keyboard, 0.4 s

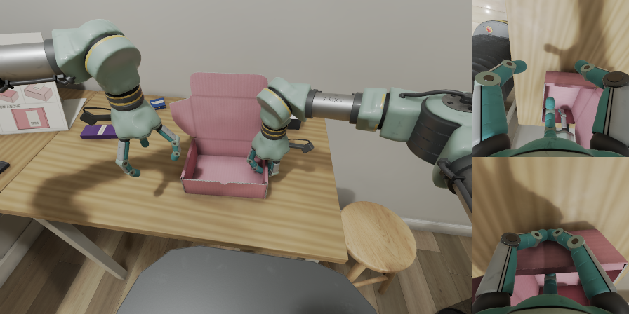R 86 520 409, -2 100 0, -66 -1 -75, 5, tips 0 -12 143, 4 -4 145, -12 7 143. L -195 400 358, 1 100 0, -52 1 85, 86, tips 0 51 147, 43 -25 147, -44 -26 147. Base. Head 8 48. Camera 1340, 0 75 66, 100 0 0

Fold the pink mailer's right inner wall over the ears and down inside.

R> f1 x3 thumb 0 -8 6 index 14 5 15 middle -11 6 9
